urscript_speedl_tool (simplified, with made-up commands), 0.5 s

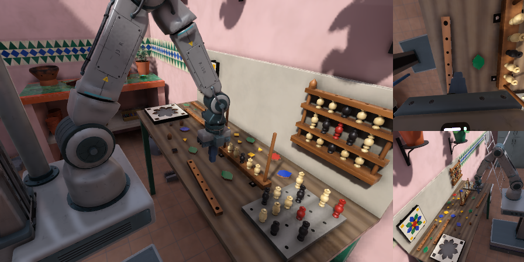R 62 446 608, -2 100 -1, 90 2 43, 0. Base. Camera 564, 0 48 88, 100 -1 0

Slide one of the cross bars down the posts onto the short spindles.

speedl(in_tool([0.006, -0.041, 0.058, -0.02, 0.00, 0.10]), a=5)
rq_move(174)
set_base([0.000, 0.000, 0.000])
